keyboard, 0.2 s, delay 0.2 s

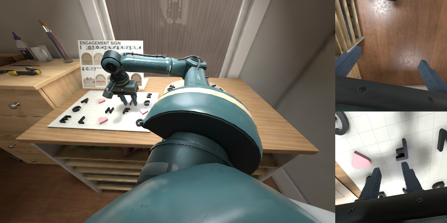R -183 321 449, 3 98 21, -100 2 8, 40. L -386 61 -143, 0 100 0, -31 0 -95, 110. Base. Head -72 40. Camera 1196, 0 64 76, 100 0 0

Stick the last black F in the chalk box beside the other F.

R> a1 f1 s2
